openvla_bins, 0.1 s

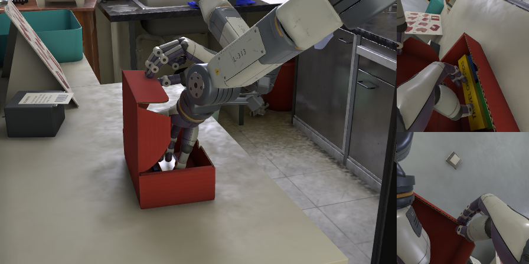R -83 -105 1106, -87 49 -3, -43 -79 -45, 5, tips 14 38 125, 20 58 126, 6 59 125, -10 42 56, -22 41 51. L -53 58 1105, -25 92 31, 40 39 -83, 46, tips 15 -16 124, 24 -78 125, 6 -78 125, -10 -40 66, -21 -39 59. Base. Camera 1311, 0 -92 -39

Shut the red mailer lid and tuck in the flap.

128 130 129 127 128 129 90 128 123 128 129 134 128 128 134 128 128 127 130 128 127 130 128 128 128 128 128 128 128 128 128 128 128 128 128 128 128 128 128 128 128 128 128 128 128 128 128
